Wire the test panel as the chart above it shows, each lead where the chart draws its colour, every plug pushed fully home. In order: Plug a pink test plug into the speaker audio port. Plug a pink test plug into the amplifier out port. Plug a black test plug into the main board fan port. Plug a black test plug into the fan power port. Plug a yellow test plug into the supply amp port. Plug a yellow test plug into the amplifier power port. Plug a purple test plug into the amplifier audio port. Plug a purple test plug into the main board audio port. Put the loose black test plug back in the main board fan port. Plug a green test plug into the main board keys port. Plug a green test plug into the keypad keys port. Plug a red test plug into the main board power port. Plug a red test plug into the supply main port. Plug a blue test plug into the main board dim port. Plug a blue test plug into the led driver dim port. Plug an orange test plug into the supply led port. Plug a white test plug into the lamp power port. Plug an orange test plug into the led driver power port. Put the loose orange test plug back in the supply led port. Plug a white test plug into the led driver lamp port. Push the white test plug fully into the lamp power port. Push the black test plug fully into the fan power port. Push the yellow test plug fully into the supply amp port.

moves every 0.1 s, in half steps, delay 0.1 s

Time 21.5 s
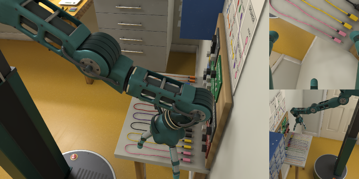C544 R514659347500600500596500473148t500416653i573542653m427542653e473576362

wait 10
R509504497498500493500t500505500i496498500m504498500
R518510491498504487500t500508500i494496500m506496500
R516518482499512477500t500511500i490494500m510494500
R508522475502520469500t500510500i491495500m509495500
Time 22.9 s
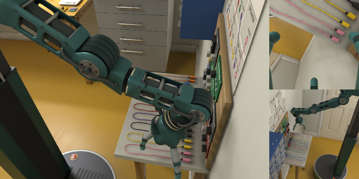C544 R516661346507600499595493471140t500422653i568539653m432539653e469581361

R488522471505530464500t500508500i491495500m509495500
R477518467509536459500t500506500i491495500m509495500
R465508466513542454500t500505500i491495500m509495500
R457490465515548448500t500505500i491495500m509495500
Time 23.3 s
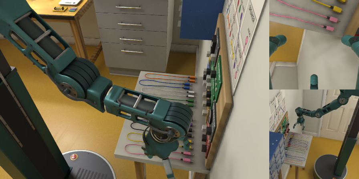C544 R515665339533594499581471449115t500433653i556532653m444532653e448599361

R448468466516552442500t500507500i491495500m509495500
R442442473515552440500t500508500i490494500m510494500
R438418484515548440500t500508500i490494500m510494500
R440402497514542444500t500508500i490494500m510494500
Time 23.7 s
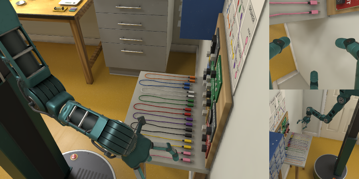C544 R504655333567574490540453421093t500441653i545526653m455526653e420612370

R448396506510536449500t500508500i490494500m510494500
R458396514508528456500t500508500i489494500m511494500
R469406517505522464500t500510500i489494500m511494500
R482428515502514473500t500512500i489494500m511494500
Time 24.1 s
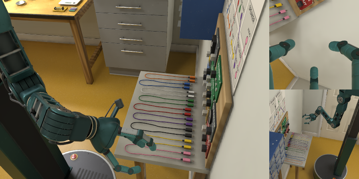C544 R494633334584549476503453412068t500451653i533519653m467519653e406614384

R493454510502508482500t500512500i489493500m511493500
R497478503t500513500i489493500m511493500
Rt500513499i488493499m512493499
Rt500513499i494497499m506497499
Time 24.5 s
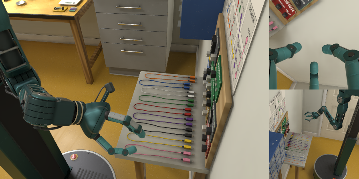C544 R492624336587540472493454411037t500467653i520512653m480512653e403614387

Rt500513500i495497500m505497500
Rt500511500i498499500m502499500
Rt500503499i492495497m508495497
Rt500499500i499499500m501499500
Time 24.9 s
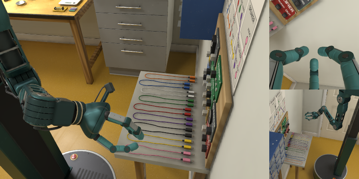C544 R492624336587540472493454412018t500482652i514508653m486508653e403614387

Rt500504499i496497498m504497498
Rt500514495i487493493m513493493
Rt500521490i478487484m522487484
Rt500498501i505503502m495503502
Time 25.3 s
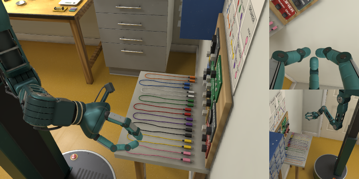C544 R492624336587540472493454412000t500489649i506504649m494504649e403614387

Rt500490504i511506504m489506504
hold
hold
hold
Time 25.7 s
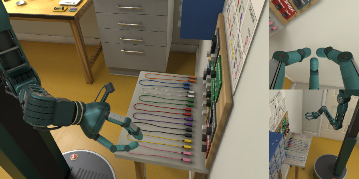C544 R492624336587540472493454412020t500482652i516509652m484509652e403614387

hold
hold
B500500502
B502500513
B504500531
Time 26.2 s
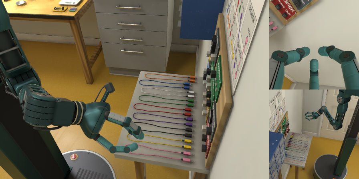C544 R492624336587540472493454412021t500481653i516509652m484509652e404614387

R502500501 B507500549
B508500559
R503500503 B508500561
B507500555
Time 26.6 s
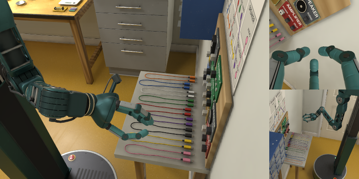C544 R503624354591540487508454412021t500481653i516509652m484509652e407614389

R499500502 B506500541
R498500499 B504500523
hold
R499498494
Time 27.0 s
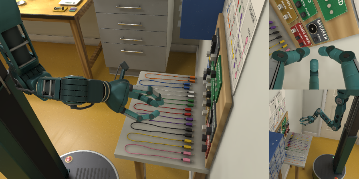C544 R507624364592540495515454413021t500481653i516509652m484509652e408614391

hold
hold
hold
hold
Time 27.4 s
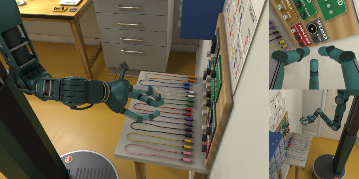C544 R507624363592540495515454412021t500481653i516509652m484509652e408614390

R500504500
R500512500e500512500
R500526500e500528500
R500538500e500540500
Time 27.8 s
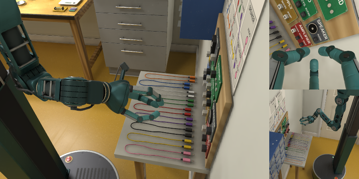C544 R507627363592540495515454412021t500481653i516509652m484509652e408617391

R500546500e499542502
R500552500e496542502
R500548500e499542502
R500542500e500542500
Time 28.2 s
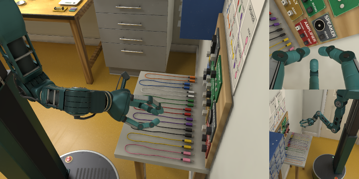C544 R507636363592540495515454412021t500481653i516509652m484509652e408626391

R500540500e500542500
R500542500e500542500
R500544500e500542500
R500542500e500542500
